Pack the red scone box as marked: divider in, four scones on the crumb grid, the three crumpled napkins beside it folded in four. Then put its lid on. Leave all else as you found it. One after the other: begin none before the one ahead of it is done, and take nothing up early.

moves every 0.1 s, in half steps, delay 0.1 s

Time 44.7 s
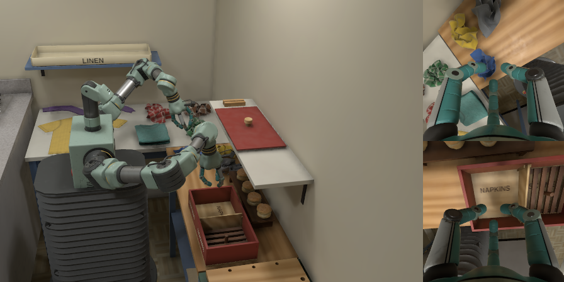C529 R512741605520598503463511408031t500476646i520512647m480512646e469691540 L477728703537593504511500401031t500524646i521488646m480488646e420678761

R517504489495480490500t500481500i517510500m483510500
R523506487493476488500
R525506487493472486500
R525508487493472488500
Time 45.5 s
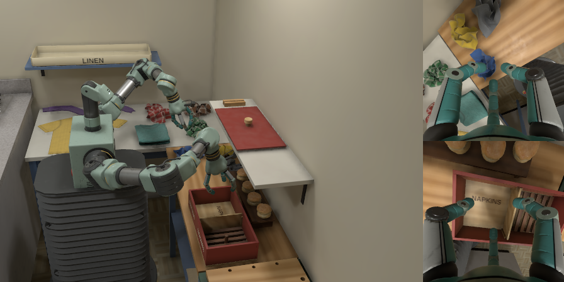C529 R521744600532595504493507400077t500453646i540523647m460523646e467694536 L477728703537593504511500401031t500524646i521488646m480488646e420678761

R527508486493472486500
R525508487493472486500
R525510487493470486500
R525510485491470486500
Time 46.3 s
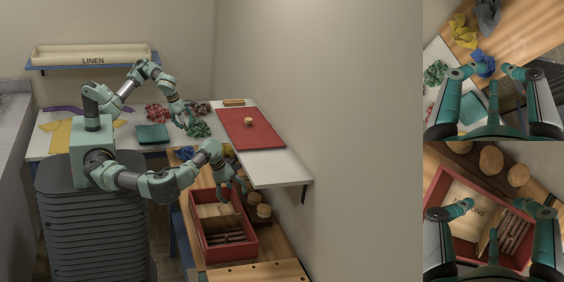C529 R531748595544589509528496404077t500453646i540523647m460523646e465698532 L477728703537593504511500401031t500524646i521488646m480488646e420678761

R523508483487474485500
R523510483487474485500
R521510483487474485500
R523510485487474487500
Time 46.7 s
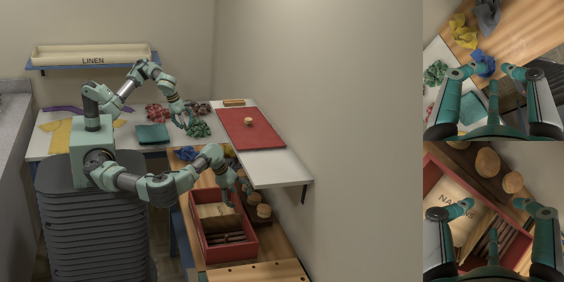C529 R536750592550586510542486410077t500453646i540523647m460523646e464701530 L477728703537593504511500401031t500524646i521488646m480488646e420678761

R523510487487474485500
R527510490487474485500
R532512494487474485500
R546516501491482488500
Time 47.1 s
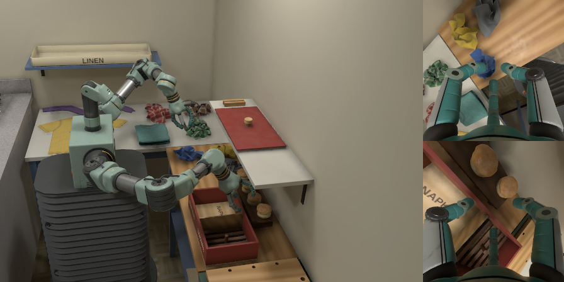C529 R541752590556582512554475419077t500453646i540523647m460523646e464703528 L477728703537593504511500401031t500524646i521488646m480488646e420678761

R559518509495490490500
R565518514
R561514515500500494500
R547510513
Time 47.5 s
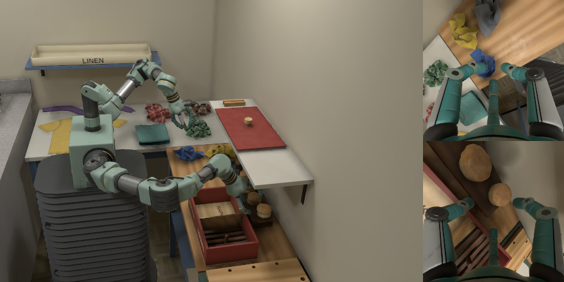C529 R551756591559580513557470424077t500453646i540523647m460523646e469705533 L478728703537593504511500401031t500524646i521488646m480488646e420678761

R535506510 L496498500
R518502507
hold
hold
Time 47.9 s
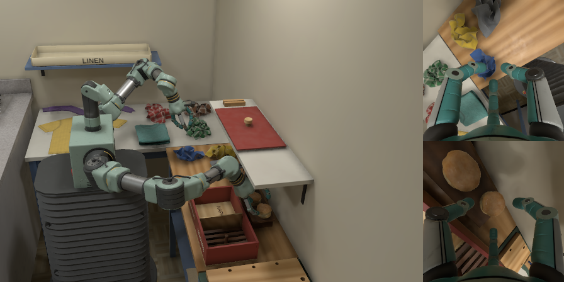C529 R557757593560579513557469424077t500453646i540523647m460523646e471706536 L477728703537593504511500401031t500524646i521488646m480488646e420678761

hold
R500500500
R504506500
R508512502500500502500
R512518503498500504500
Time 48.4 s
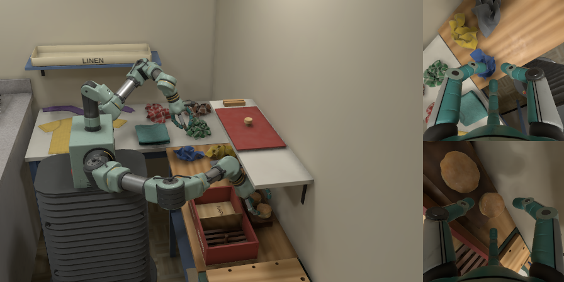C529 R558758593560579513557469424077t500453646i540523647m460523646e472707537 L477728703537593504511500401031t500524646i521488646m480488646e420678761

R516520505498500508500
R516524507498500508500
R514524505499500510500
R510524503497500512500
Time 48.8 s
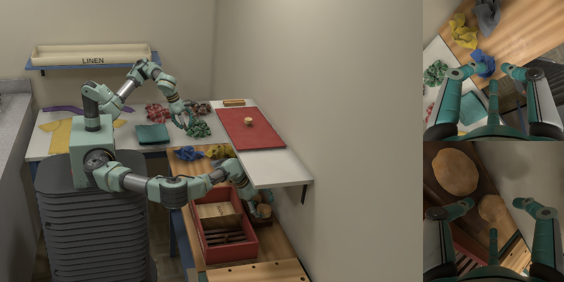C529 R561761593557581512558471424077t500453646i540523647m460523646e474708540 L477728703537593504511500401031t500524646i521488646m480488646e420678761

R508518502497500514500
R504516502497500516500
R502512502497500516500
R500508502497500514500
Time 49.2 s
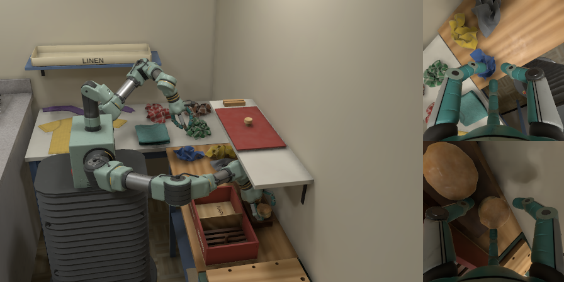C529 R562766594549587511560475424077t500453646i540523647m460523646e477709546 L477728703537593504511500401031t500524646i521488646m480488646e420678761

R500504502497500510500
R498504502496500506500
R498504500498500504500
hold
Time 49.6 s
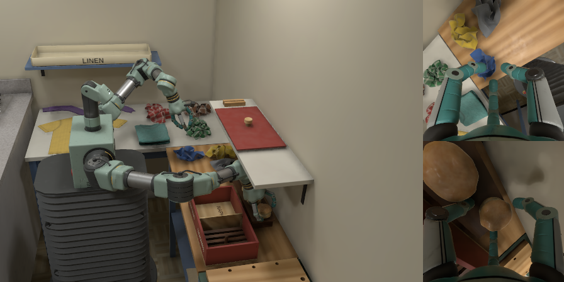C529 R563767594543590509562478425077t500454646i540523647m459524647e479708549 L477728703537593504511500401031t500524646i521488646m480488646e420678761

hold
Rt500498501
Rt500497501
Rt500503501i496498500m503498500
Rt500505500m504497500
Ri496497500m500499500
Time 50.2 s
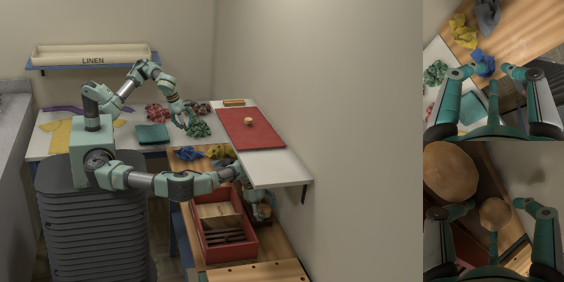C529 R563767594543590510562479425076t500455647i540523647m459524647e479708549 L477728703537593504511500401031t500524646i521488646m480488646e420678761

Rt500505500i496497500m500499500
Rt500505500i496497500
Rt500505500i499500500
Rt500505500
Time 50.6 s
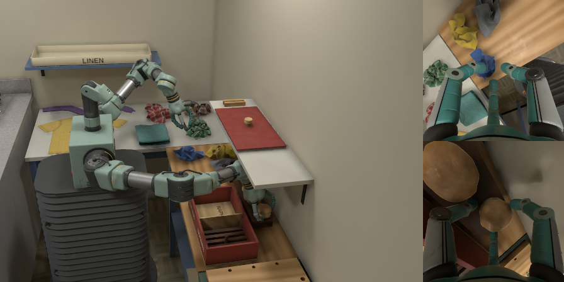C529 R563767594542590510562479425069t500460647i536520647m459524647e479708549 L477728703537593504511500401031t500524646i521488646m480488646e420678761

Rt500505500i501501500
Rt500505500
Rt500505500
R498498500t500501500i499499500m501499500
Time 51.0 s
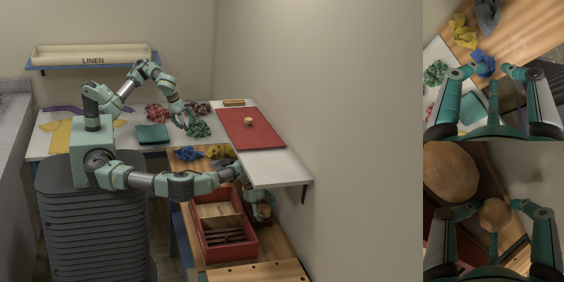C529 R563768594543590509562478425066t500466647i536521647m460524647e479708549 L477728703537593504511500401031t500524646i521488646m480488646e420678761

Rt500503499i494496499m506496499
Rt500505498i489494497m510494498
Ri490494498
Rm508494499
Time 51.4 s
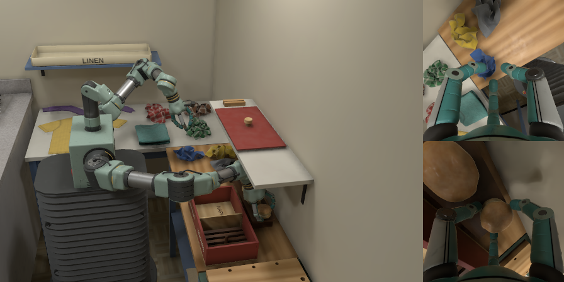C529 R563768594543590509562478425061t500469646i534520646m461523646e479708549 L477728703537593504511500401031t500524646i521488646m480488646e420678761

Rt500505499i494496499m509494499
hold
Ri494497499
hold
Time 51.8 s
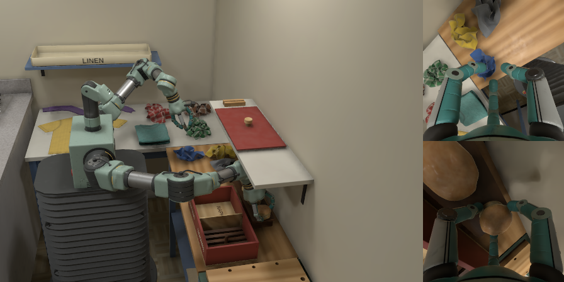C529 R563768594543590509562478425057t500471646i531518646m462523646e479708549 L477728703537593504511500401031t500524646i521488646m480488646e420678761

hold
R496492500502500494500
R496488500503500488500
R494478500505500480500
R490468499507500474500
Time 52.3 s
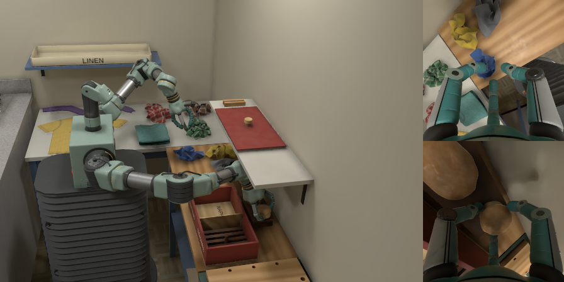C529 R563767594546588510561476425056t500471646i531518646m463522646e478709547 L477728703537593504511500401031t500524646i521488646m480488646e420678761

R478456495506500470500
R463446488506500470500
R449446483507502478500
R438452473505504488500
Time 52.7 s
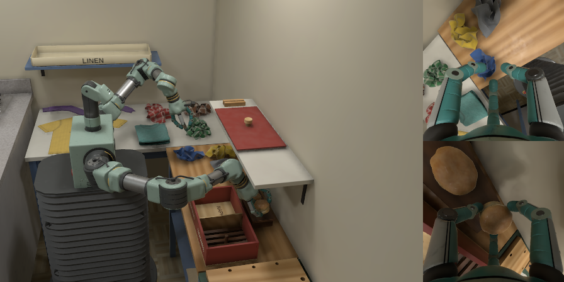C529 R559760593561578513556469424055t500470646i531518646m464521646e473708539 L477728703537593504511500401031t500524646i521488646m480488646e420678761

R436462466506506502500
R437470455505508510500i495495499m505496499
R443478451507512518500e466480468
R447484451507518520500e470484474
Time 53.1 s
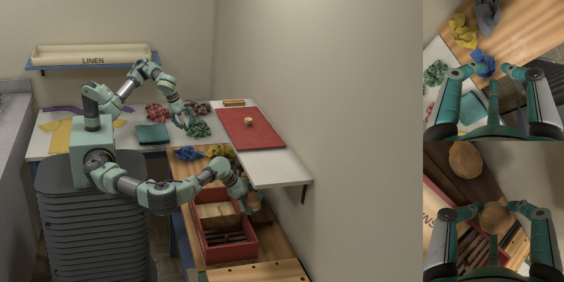C529 R549753587561578513553471420055t500470646i531518646m464521646e465706529 L477728703537593504511500401031t500524646i521488646m480488646e420678761

R454488459509526520500
R462492464511532519500
R468494470513534519500
R472496472513536519500
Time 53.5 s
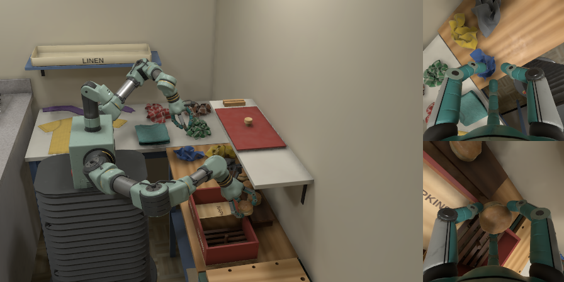C529 R541752579554584509543482412054t500470646i531518646m465520646e460704524 L477728703537593504511500401031t500524646i521488646m480488646e420678761

R472496474513536517500
R474496473511536517500
R477494475511536517500
R479494477513536517500
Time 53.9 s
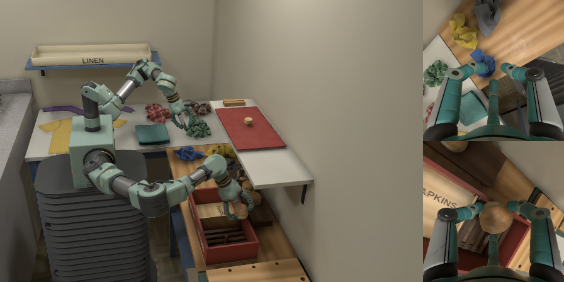C529 R536752574545589505522494403054t500470646i531518646m465520646e458703523 L477728703537593504511500401031t500524646i521488646m480488646e420678761

R481494479513536517500i495494498m505498499
R481496481513534517500
R483496481511534517500
R483496481511534517500
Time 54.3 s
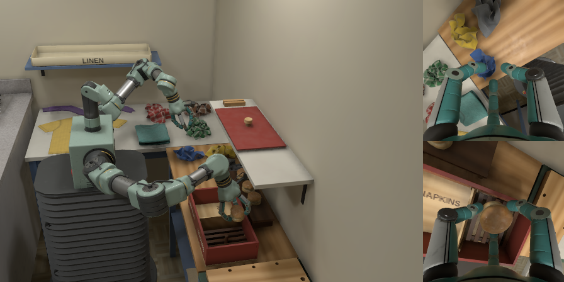C529 R533752570538593504504503400054t500470646i531517646m465521646e458703522 L477728703537593504511500401031t500524646i521488646m480488646e420678761

R483496481513536517500
R483496481513536519500
R483496481513536517500
R483496481511536515500
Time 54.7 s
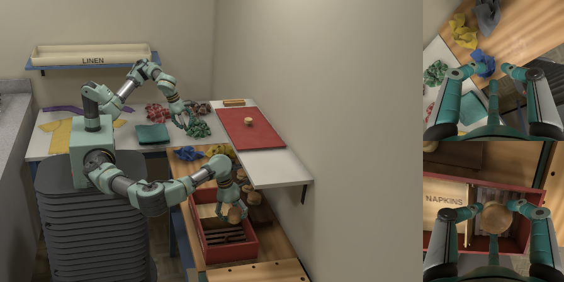C529 R530752566527596504479510403054t500470646i531516646m465521646e457703522 L477728703537593504511500401031t500524646i521488646m480488646e420678761

R483496481507538514500
R483496481503540512500
R483498483499540510500
R483498483498540508500i495497498m503496499
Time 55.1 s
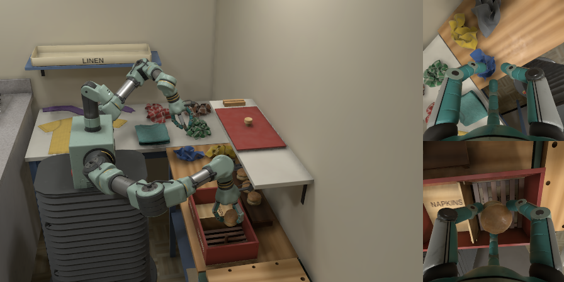C529 R528752563521598503459511409054t500470646i531516646m465521646e457702522 L477728702537593504511500401031t500524646i521488646m480488646e420678761

R483498485498540508500
R483498483500540508500
R483498483500540508500
R483500485501542510500
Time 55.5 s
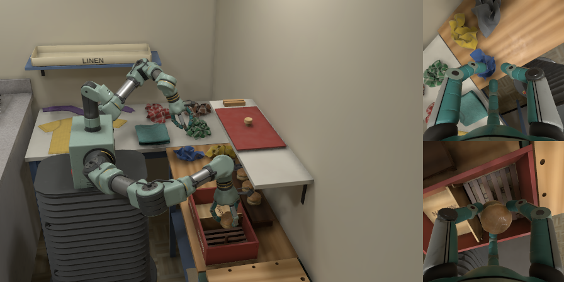C529 R525753560516599498438508422054t500470646i531516645m465520646e457702522 L477728703537593504511500401031t500524646i521488646m480488646e420678761

R483500485499542510500
R485500485499540510500
R485500485498540508500
R485500485498540508500
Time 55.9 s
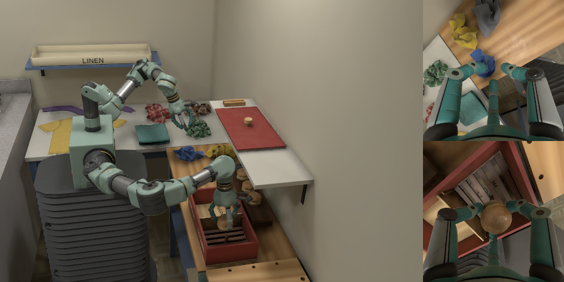C529 R522753557510599495421504439053t500470646i531516645m465519646e457702523 L477728703537593504511500401031t500524646i521488646m480488646e420678761

R485500487498540508500
R485500487499540510500
R487502487500540508500
R487502487500540508500
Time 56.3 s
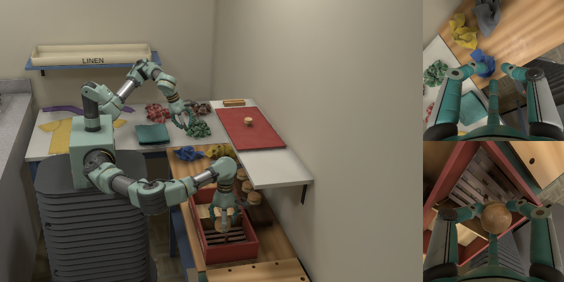C529 R520754555503600493408499460053t500470646i531516645m465519646e458702523 L477728703537593504511500401031t500524646i521488646m480488646e420678761

R487502489500538508500t500505498i495497499m503499499
R489500489498534508500
R492500492498526506500
R494498494500518504500
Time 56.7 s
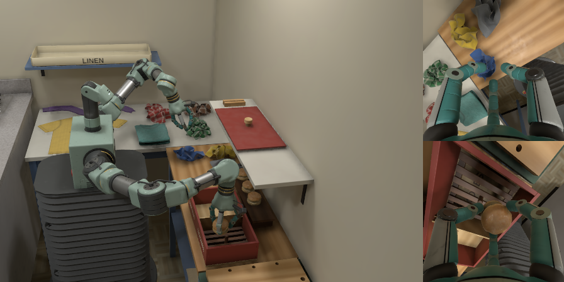C529 R518755552496600493402495483053t500471645i531516645m464520646e458702523 L477728702537593504511500401031t500524646i521488646m480488646e420678761

R496498498500510502500
hold
hold
hold
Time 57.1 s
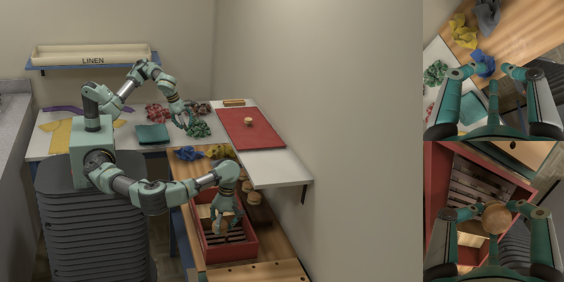C529 R518755552494600493401494488053t500472645i531516645m464520646e458702523 L477728703537593504511500401031t500524646i521488646m480488646e420678761

hold
hold
R496494504
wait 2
R498496502
hold
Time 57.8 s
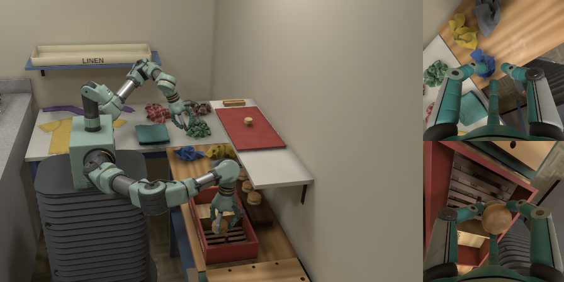C529 R518755552494600493401494487053t500472645i530516645m464520646e459702523 L477728703537593504511500401031t500524646i521488646m480488646e420678761

hold
R498502498500504500500
R498508496498506500500
R497516490496510500500
R497524488494512502500
R497530486494514502500
